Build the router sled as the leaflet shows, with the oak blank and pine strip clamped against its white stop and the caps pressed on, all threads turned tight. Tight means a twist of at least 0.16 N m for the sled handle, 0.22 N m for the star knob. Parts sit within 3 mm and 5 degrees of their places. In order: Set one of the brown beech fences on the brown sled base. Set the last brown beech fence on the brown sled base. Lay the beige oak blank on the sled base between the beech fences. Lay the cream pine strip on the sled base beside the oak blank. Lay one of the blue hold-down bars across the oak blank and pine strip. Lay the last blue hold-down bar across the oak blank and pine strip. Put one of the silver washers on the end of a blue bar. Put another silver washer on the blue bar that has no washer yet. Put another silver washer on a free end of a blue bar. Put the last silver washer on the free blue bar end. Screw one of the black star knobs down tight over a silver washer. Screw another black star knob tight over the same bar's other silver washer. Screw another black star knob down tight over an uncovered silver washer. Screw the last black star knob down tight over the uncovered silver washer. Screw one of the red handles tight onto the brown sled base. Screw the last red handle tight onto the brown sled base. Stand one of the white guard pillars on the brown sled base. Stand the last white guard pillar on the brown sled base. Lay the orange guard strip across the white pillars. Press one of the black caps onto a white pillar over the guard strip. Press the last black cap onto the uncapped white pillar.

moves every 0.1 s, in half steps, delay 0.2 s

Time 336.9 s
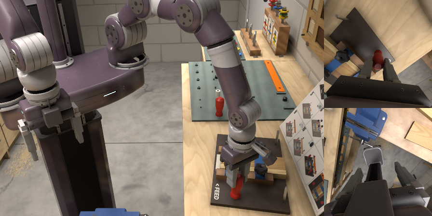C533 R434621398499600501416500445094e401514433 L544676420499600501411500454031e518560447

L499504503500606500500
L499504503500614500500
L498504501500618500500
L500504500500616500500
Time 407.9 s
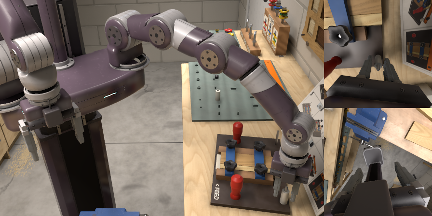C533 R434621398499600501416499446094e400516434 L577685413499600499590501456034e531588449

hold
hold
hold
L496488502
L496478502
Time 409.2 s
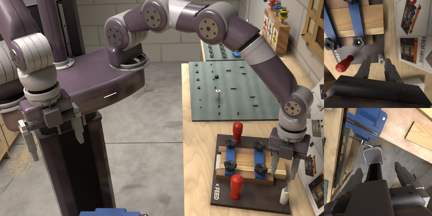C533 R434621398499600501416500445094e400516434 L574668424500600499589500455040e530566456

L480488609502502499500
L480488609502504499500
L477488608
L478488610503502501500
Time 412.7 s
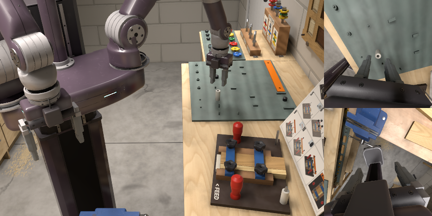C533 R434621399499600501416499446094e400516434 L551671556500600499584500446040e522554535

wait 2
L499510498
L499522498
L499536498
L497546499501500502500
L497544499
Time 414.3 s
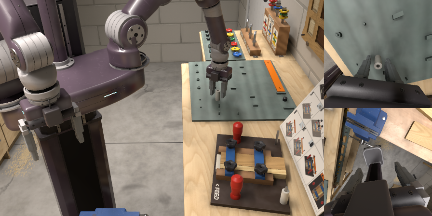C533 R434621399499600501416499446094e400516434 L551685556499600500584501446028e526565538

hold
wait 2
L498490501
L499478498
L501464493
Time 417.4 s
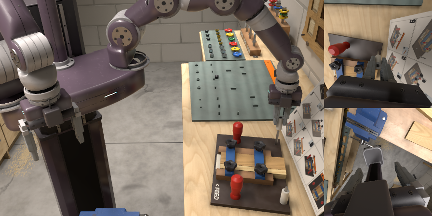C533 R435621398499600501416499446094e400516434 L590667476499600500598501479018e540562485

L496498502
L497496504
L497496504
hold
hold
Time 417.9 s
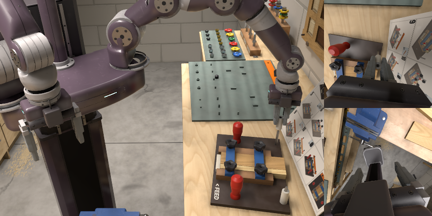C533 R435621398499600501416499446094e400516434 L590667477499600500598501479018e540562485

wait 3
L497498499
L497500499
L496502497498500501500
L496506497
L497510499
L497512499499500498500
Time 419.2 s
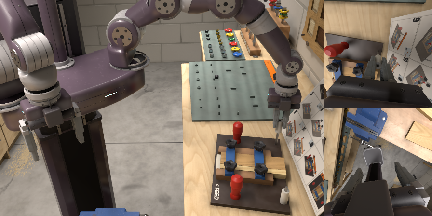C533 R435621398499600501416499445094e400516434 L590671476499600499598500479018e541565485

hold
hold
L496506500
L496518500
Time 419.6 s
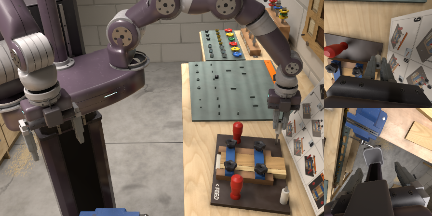C533 R435621398499600501416499446094e400516434 L590671476499600499598501479018e541565485

L498530501
L498538501
L497540499
L497538499
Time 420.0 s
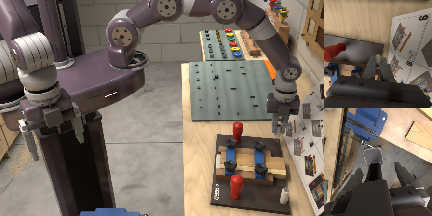C533 R435621398499600501416499445094e400516434 L590678476499600499598501479018e542570485

L496526500
L496514500
hold
L497500499
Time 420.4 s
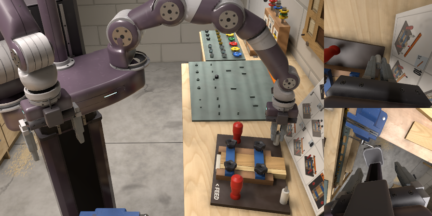C533 R435621398499600501416499445094e400516434 L590684476499600499598500479018e543575485

hold
hold
L497498499500500500516
hold
hold
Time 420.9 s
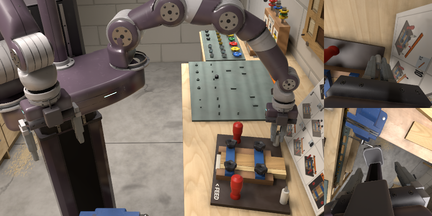C533 R435621398499600501416499445094e400516434 L590685476499600499598501479018e543576485

hold
L496496502
hold
hold
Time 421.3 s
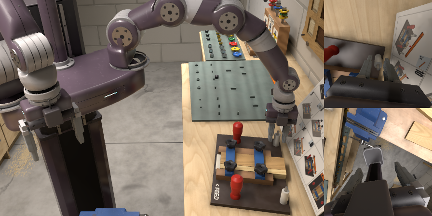C533 R435621398499600501416499446094e400516434 L590685476499600499598501479034e543576485

hold
L498490501
L498478501
L496464502500498500500
L497454506500494500500
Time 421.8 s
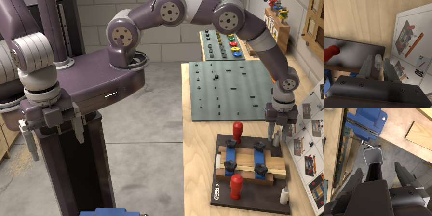C533 R435621398499600501416499446094e400516434 L590683476499600499598501479034e543574485

L498452517500482500500
L498458530500468500518
L499468548500452500500
L499480560500440500500
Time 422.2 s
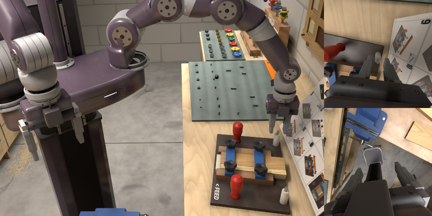C533 R434621398499600501416499446094e400516434 L590674479500600499599500489036e541566487

L499488564500434500500
L498490567500430500500
L496492568500430500500
L495494566500432500500
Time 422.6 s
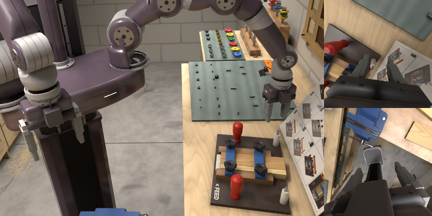C533 R435621398499600501416499445094e400516434 L590671492500600499594500535052e541563496

L494494567503430501500
L494494567503430501500
L495496566500432500500
L494498567500432500500
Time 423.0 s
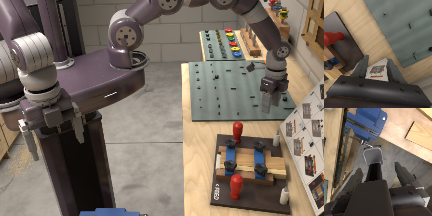C533 R435621398499600501416500446094e400516434 L590670507500600500563500578052e540563504

L491498567500430500500
L490498565500430500500
L490500565502430499500
L489500568502430499500
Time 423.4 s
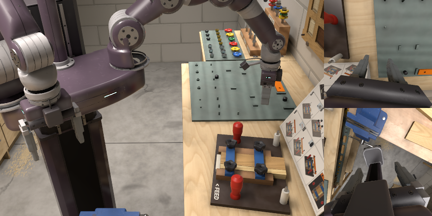C533 R435621398499600501416499445094e400516434 L588670521500600499515501599052e539564513

L489500568500430500500
L488502566500430500500
L487504564502432499500
L484504563502432499500
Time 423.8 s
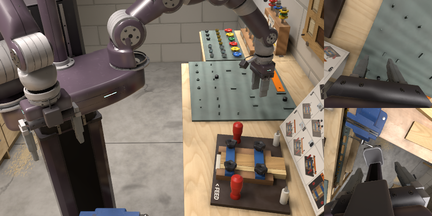C533 R434621398499600501416500446094e400516434 L587670536500600500462500592052e538566521

L484506563500430500500
L484506566499430498500
L484508566502430499500
L483508564502430499500
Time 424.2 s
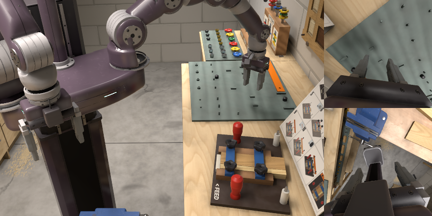C533 R434621398499600501416500445094e400516434 L584672550500600500420500560052e536569530

L481510565500430500500
L480510563500432500500
L482510558502438499500
L484508550502446499500
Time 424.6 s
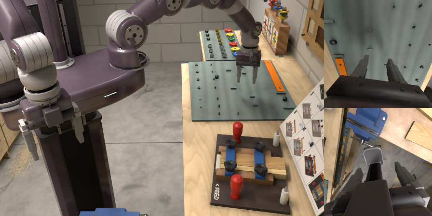C533 R434621399499600501416500445094e400516434 L580675565499600499401499511052e533575538

L489504534502460499500
L493502520502476499500
L495500507500488500500
L496500502
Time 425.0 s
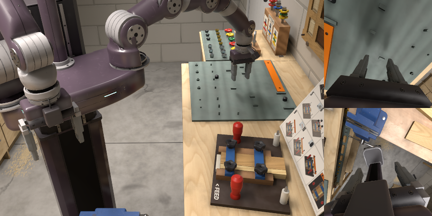C533 R434620399499600501416499446094e400516434 L578676574500600500403500475052e531578542

hold
hold
L499496498
hold
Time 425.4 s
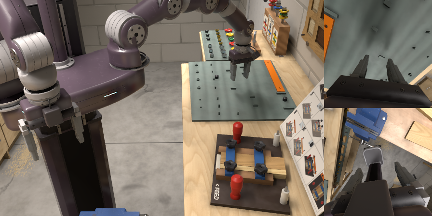C533 R434621399499600501416499446094e400516434 L577677575500600500404500472052e531579542

L498496496
hold
L498498496
hold
L499498498
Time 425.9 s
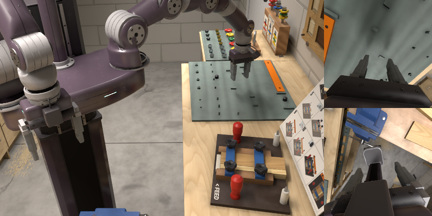C533 R434621399499600501416499446094e400516434 L577676575500600500404500472052e531578542

hold
B498502498
B492507492
B483515484
B475523477
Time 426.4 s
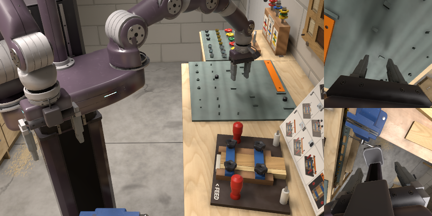C533 R434621399499600501416500446094e400516436 L578676574500600500404500472052e532579543

B468530470
B462536464
B457541459
B455544456
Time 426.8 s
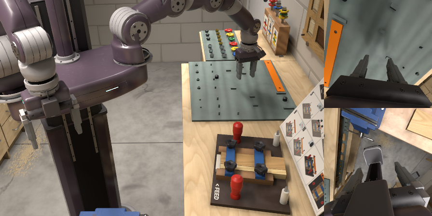C533 R430621414499600501412500453094e399516457 L588676578500600500402500480052e541579551

B454544456
B454544456
B456542457
B460539461
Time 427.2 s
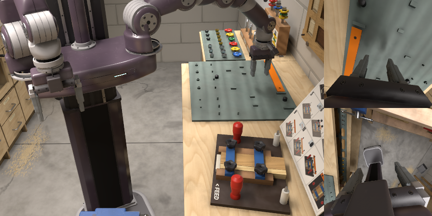C533 R427620441499600501406499465094e402516487 L605677582499600500400499493052e555579561

B464534466
B471527472
B479520479
B487512487
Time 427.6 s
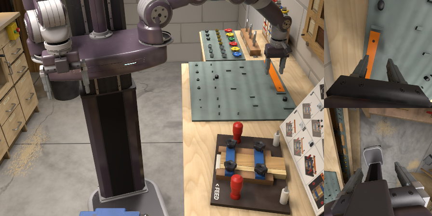C533 R428620464499600500403499476094e407516510 L620677584499600500400499505052e567578568

hold
hold
hold
hold
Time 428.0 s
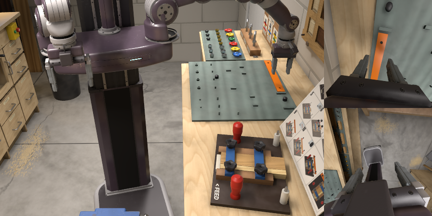C533 R428620470499600501402499479094e408516515 L624677583499600500400499508052e569578569

hold
hold
hold
hold
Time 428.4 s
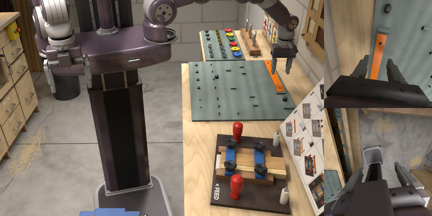C533 R428621469499600501402499479094e408516515 L624677583499600500400499508052e569579569

hold
L497498504
L498498508
L497498511
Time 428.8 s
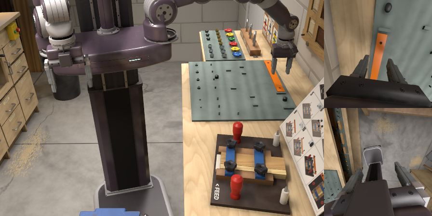C533 R427621469499600501402500479094e408516515 L624676583500600500400500508052e569579569

L497498511500498500500
L497498511
L496496509
hold
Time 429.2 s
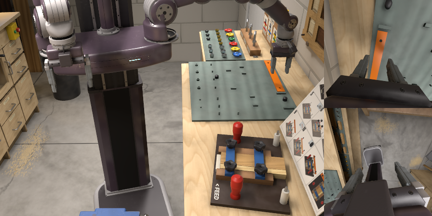C533 R428620469499600501402499479094e408516515 L624677585499600500400499507052e569579571

L498498501
hold
hold
hold
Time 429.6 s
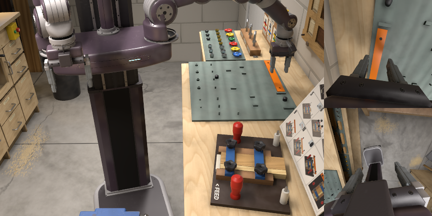C533 R428621469499600501402499479094e408516515 L623677586499600500400499507052e569579571

hold
hold
L498498501
hold
hold
L497498499
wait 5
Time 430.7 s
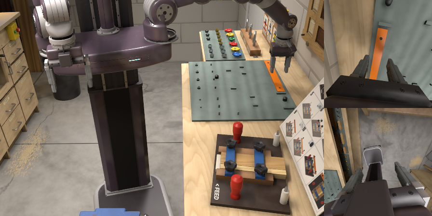C533 R428621469499600501402499479094e408516515 L623677587499600500400499507052e569579571

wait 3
L497508499
L497520499
L499536498
L499546498
L496546497
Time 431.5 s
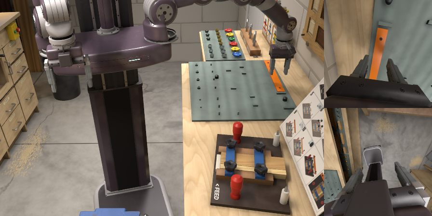C533 R428621469499600501402500479094e408516515 L623681587499600500400499507052e569584571

L499534498
L499520498
L497510499
L497504499
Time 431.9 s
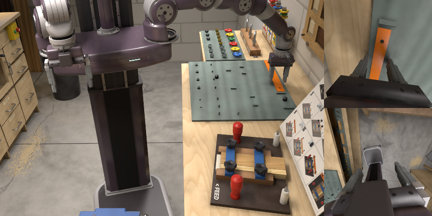C533 R428620469499600501402499479094e408516515 L624690586499600500400499507052e569591571

hold
hold
L497498499500500500460
L497498499500500500460
L497498499500500500460
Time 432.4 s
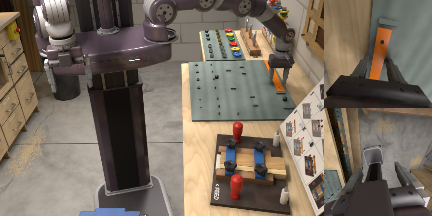C533 R428621469499600501402499479094e408516515 L623690586499600500400499507052e569592571

L497498499500500500490
L497498499500500500490
L497498499500500500490
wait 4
L498488501
L497478499500502500500
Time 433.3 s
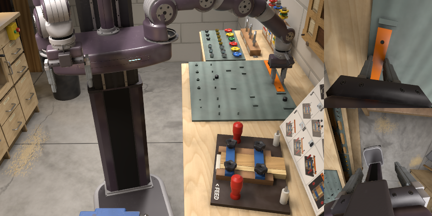C533 R428621469499600501402499479094e408516515 L623690586499600500400499507031e569592571

L496462500500504500500
L487452501500508500500
L470450503500522500500
L452456504500538500500
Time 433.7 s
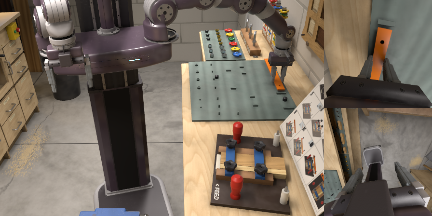C533 R428621469499600501402499479094e408516515 L623685586499600500400499509031e569584571

L435466502500554500500
L423476501501564502500
L419482499501570502500
L421484493501572502500
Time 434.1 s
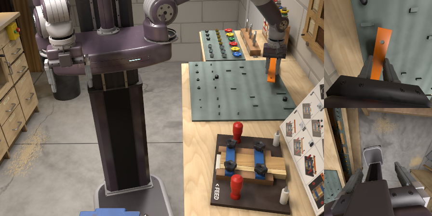C533 R428621469499600501402499479094e408516515 L612677587500600500409501541031e564568572

L425484489501572502500
L430482484502572504500
L433482477502572504500
L439484472501572502500
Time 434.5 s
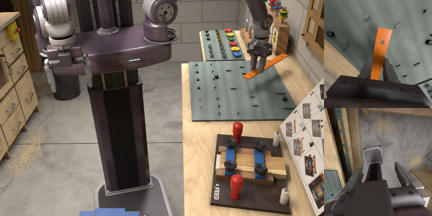C533 R428621469499600501402499479094e408516515 L595674585500600500443500582031e557557572

L445484466499572503500
L450484459499572503500
L455484452500572500500
L460484444500572500500
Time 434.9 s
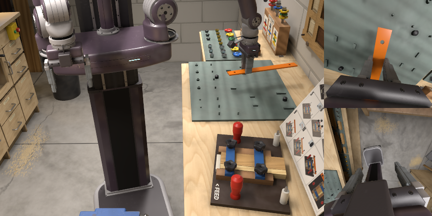C533 R428621469499600501402499479094e408516515 L583670579499600500495500600031e553549568

L467484436500572500500
L472484429500570500500
L478484418498570501500
L486486407498570501500
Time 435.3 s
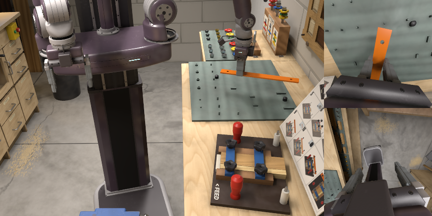C533 R428621469499600501402499479094e408516515 L575667566500600501548499588031e549544559

L494486398500566500500
L499488394498562501500
L506490390497558499500
L510494390497552499500
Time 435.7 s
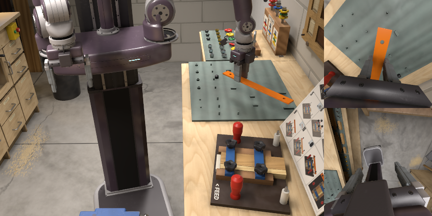C533 R428621469499600501402499479094e408516515 L572664546500600502585500552031e548541545

L512498389498546501500
L518500387496540500500
L521502388496534500500
L521504388497530499500
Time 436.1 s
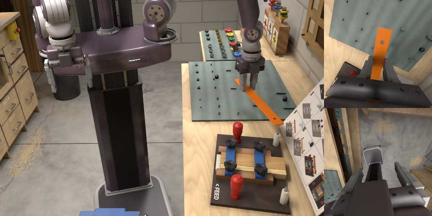C533 R428621469499600501402499479094e408516515 L575664522500600502599500516031e548543529

L520506391497526499500
L522504390497524499500
L522504390497520499500
L522506390497516499500
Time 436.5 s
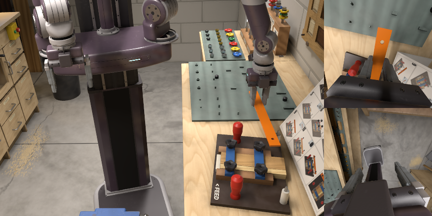C533 R428621469499600501402499479094e408516515 L579665499499600501600501493031e548549516

L521510393496512500500
L521510397496508500500
L516514413497504499500
L512518434497502499500
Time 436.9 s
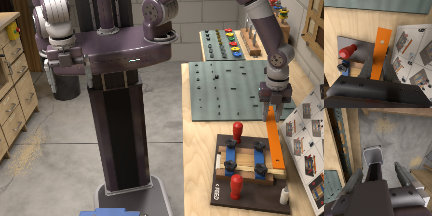C533 R428621469499600501402499479094e408516515 L584667476499600501598501481031e549560504

L506518460
L501512481
L501504493
hold
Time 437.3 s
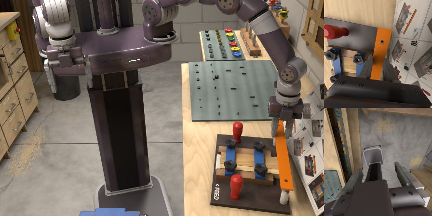C533 R428621469499600501402499479094e408516515 L587672463499600500598501479031e549568499

hold
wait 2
L499498503
hold
hold
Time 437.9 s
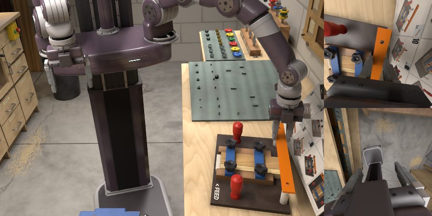C533 R428621469499600501402499479094e408516515 L587672463499600500598501480031e549568499

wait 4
L497498504
L496500505
L497502506
L497504506
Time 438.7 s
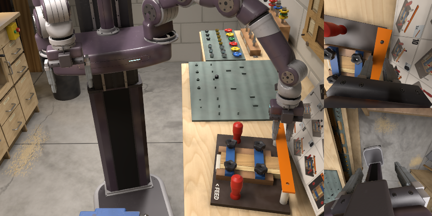C533 R428621469499600501402499479094e408516515 L587673463499600500598501480031e549568499

L497508504
L496512502
L496510502499500498500
L498506501
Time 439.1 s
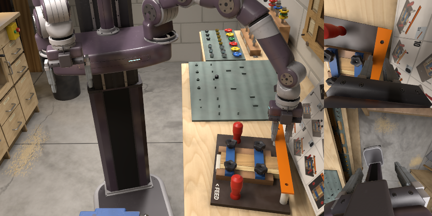C533 R428621469499600501402499479094e408516515 L587675464499600500598501480031e550570499

L498502501
hold
hold
L496502502
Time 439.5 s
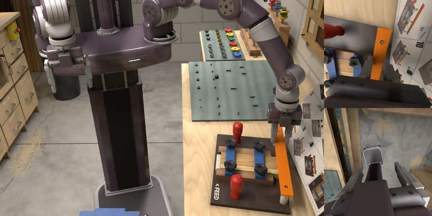C533 R428621469499600501402499479094e408516515 L587676464499600499598500480031e550571499

L496506502500500500500
L498508501
L498506501
hold
hold
